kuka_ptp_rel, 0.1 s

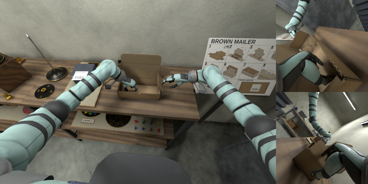R joints 45 35 -35 63 144 -79 -69, 525 -106 81, 8 57 -82, -6 83 56, 32, tips 12 9 105, 12 71 105, 5 37 63. L joints 44 27 -34 73 96 -82 -40, 523 97 15, 15 0 -99, 0 100 0, 24, tips 15 -15 104, 13 -66 106, 6 -36 62. Torso joints 307. Base. Head 6 50. Camera 97 7 578, 59 7 -80, 10 -99 -1

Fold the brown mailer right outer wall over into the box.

R: PTP_REL {A1 0.38, A2 -0.70, A3 -1.00, A4 0.87, A5 -2.38, A6 2.07, A7 1.00}
R: GRIP(31.9)
L: GRIP(32.5)
L: SET_thumb({thumb_x -1.0, thumb_y 1.2, thumb_z -0.3})
